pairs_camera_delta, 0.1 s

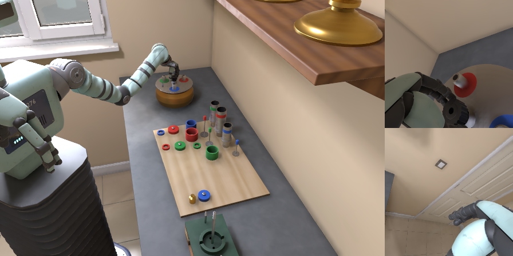R -236 33 423, 0 79 62, 91 26 -33, 81, tips 13 -10 103, 18 89 104, 3 90 105. L -100 -274 1592, 1 79 61, -45 55 -70, 36, tips 12 -15 105, 20 -64 106, 6 -64 105. Base. Camera 920, 0 -79 -62

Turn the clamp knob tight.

R: position x=+0 y=+0 z=+0 rotation rx=+0.1 ry=+0.0 rz=+0.0 | L: position x=+1 y=+0 z=+0 rotation rx=+0.3 ry=-22.0 rz=-16.5 thumb thumb_x=+0 thumb_y=+0 thumb_z=+0 index index_x=+0 index_y=+0 index_z=+0 middle middle_x=+0 middle_y=+0 middle_z=+0 | base forward=+0 left=+0 turn_left=+0.0
